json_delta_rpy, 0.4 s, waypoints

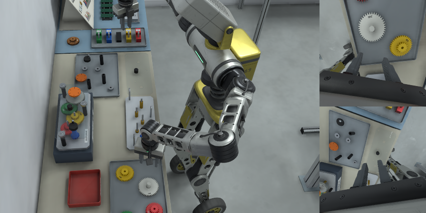R 295 -394 1122, 0 1 -100, -97 -26 0, 26. L 403 235 941, 0 0 -100, 82 -58 0, 51. Base. Camera 726 1016 2261, -27 -60 -76, -93 36 5

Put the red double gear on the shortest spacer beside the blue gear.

{"right": {"position": {"x": -0.1, "y": -0.2, "z": -0.5}}, "left": {"position": {"x": 32.3, "y": 150.3, "z": -39.4}, "rotation": {"roll": 0.2, "pitch": 0.0, "yaw": 0.0}}, "base": {"forward": -0.1, "left": 0.0, "turn_left": 0.0}}
